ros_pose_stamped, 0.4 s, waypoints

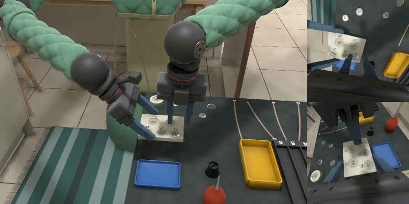R 947 124 81, 1 70 -71, 100 0 0, 88. L 959 194 112, 0 0 -100, 0 100 0, 33. Camera 1536 179 600, -79 -7 -61, -9 100 0
right_pose: {position: {x: 0.9472, y: 0.1239, z: 0.0814}, orientation: {x: -0.655, y: -0.653, z: -0.272, w: 0.267}}
right_gripper: {position: 0.0877}
left_pose: {position: {x: 0.9593, y: 0.1944, z: 0.1118}, orientation: {x: 0.001, y: 1.000, z: -0.001, w: 0.000}}
left_gripper: {position: 0.0333}

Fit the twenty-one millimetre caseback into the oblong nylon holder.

right_pose: {position: {x: 0.9463, y: 0.1231, z: 0.0382}, orientation: {x: -0.655, y: -0.652, z: -0.272, w: 0.268}}
right_gripper: {position: 0.0600}
left_pose: {position: {x: 0.8792, y: 0.2332, z: 0.1089}, orientation: {x: 0.001, y: 1.000, z: -0.001, w: 0.000}}
